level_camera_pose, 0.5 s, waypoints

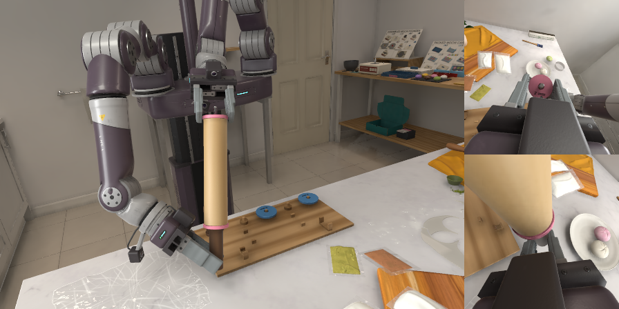R -70 408 475, 76 60 -24, 1 -38 -92, 26. L -46 147 582, 5 43 -90, -98 -13 -12, 50. Base. Camera 1387, -3 37 93, 100 9 0
R482602369576560476501462408026 L489537395505543410402487488050 B500500500

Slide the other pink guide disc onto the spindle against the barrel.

R482602369577560476501462407000 L488538400505543410402487488068
